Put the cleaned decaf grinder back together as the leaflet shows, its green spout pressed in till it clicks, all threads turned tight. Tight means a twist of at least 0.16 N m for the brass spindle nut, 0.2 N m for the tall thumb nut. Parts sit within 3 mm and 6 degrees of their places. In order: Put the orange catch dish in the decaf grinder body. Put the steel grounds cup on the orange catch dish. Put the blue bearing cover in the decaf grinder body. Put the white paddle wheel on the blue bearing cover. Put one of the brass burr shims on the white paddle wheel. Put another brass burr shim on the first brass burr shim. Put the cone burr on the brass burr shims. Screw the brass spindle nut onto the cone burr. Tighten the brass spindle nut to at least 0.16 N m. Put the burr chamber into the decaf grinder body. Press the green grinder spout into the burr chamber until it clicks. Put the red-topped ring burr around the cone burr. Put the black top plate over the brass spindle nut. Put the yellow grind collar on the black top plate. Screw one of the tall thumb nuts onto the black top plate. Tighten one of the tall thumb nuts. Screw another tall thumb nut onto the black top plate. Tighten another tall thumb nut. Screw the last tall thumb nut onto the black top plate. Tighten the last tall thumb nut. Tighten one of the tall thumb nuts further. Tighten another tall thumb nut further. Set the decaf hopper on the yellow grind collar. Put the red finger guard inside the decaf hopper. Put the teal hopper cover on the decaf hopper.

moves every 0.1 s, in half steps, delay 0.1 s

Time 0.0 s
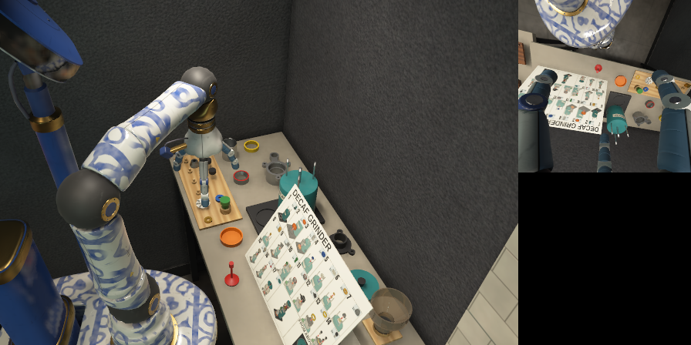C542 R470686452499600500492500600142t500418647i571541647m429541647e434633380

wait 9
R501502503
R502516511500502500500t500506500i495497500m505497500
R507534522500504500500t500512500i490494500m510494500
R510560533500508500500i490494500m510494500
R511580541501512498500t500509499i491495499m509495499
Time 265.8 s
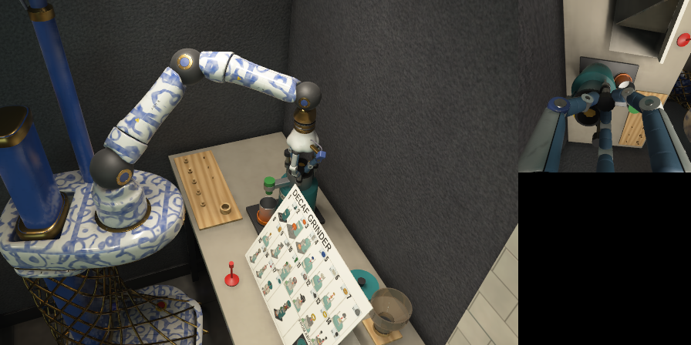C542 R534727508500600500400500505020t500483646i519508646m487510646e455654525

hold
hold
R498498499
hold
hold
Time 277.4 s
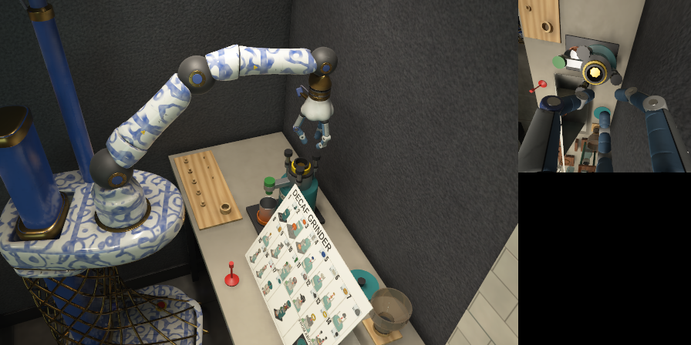C542 R543707519500600499600501509035t500474647i523513647m478513646e464650506

R508510510500412500500
R507512512499412502500
R509514508499414502500
R509516508502414501500
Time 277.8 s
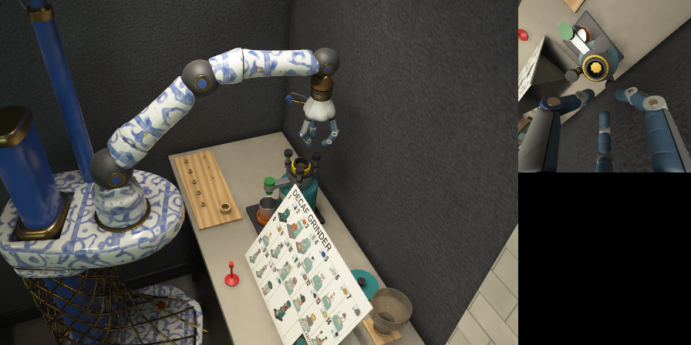C542 R545709521500600499574501567035t500474647i523513647m478513646e466652505

R504518508502412501500
R504520508499412502500
R504520505499412502500
R504520505500412500500
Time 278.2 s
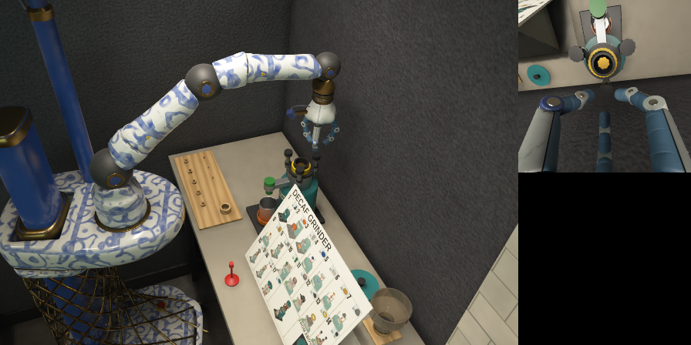C542 R546713523500600500527500596035t500474647i523513647m478513646e468653504

R502518501500416500500
R502518501500422500500
R502518501500432500500
R502516501499444502500
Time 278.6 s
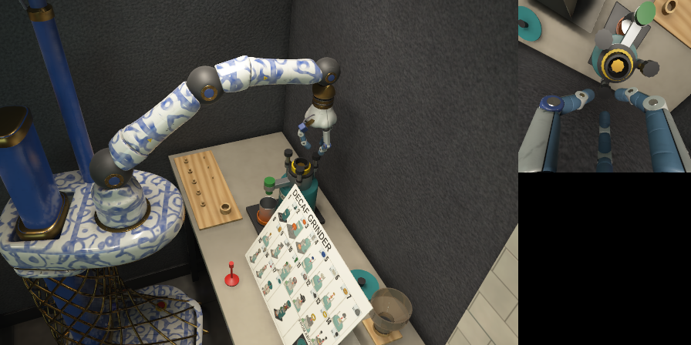C542 R547717524500600500459500591035t500474647i523513647m478513646e469654502

R501514503500456500500
R500514500500470500500
R498518499500484500500
R500528500500494500500e500502507
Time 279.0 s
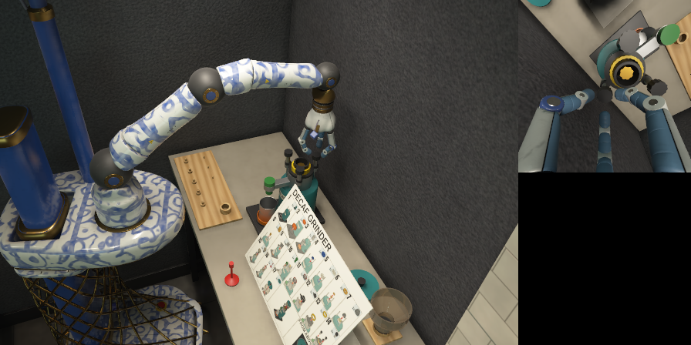C542 R547721524500600500431500573035t500474647i523513647m478513646e470654501

R500526500500498500500
hold
hold
R500500500
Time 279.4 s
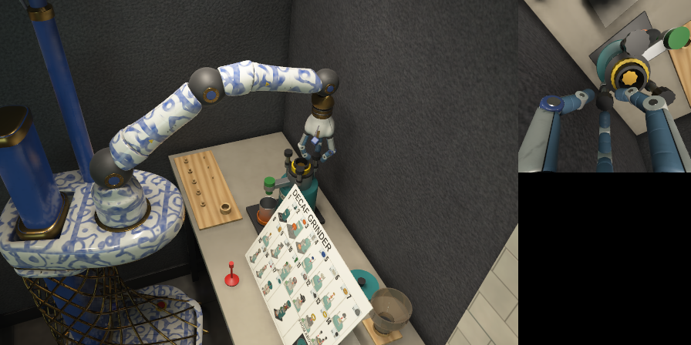C542 R547725524500600500429500570035t500474647i523513647m478513646e470654501

hold
hold
Rt500503500i497498500m502499500
Rt500505500i495497500m504498500
Rt500505500i495497500
